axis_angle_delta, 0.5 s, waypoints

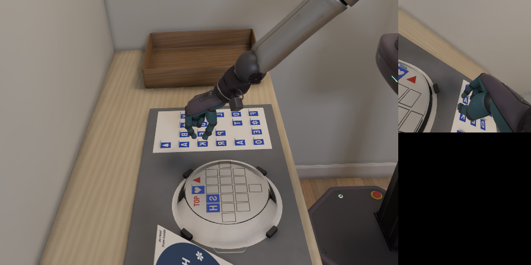R 666 156 95, 7 -1 -100, 99 -11 7, 5, tips 15 33 124, 16 61 125, 6 43 74, -10 40 66, -22 39 59. Base. Camera 636 947 750, 3 -77 -63, -100 0 -4

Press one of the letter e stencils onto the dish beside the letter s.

position: 0.8 -10.2 -4.5; gripper: 0.5; thumb: 0.1 0.0 0.0; index: 0.0 0.0 0.0; middle: 0.0 0.0 0.0; ring: 0.0 0.0 0.0; little: 0.0 0.0 0.0
base: 0.0 0.0 0.0
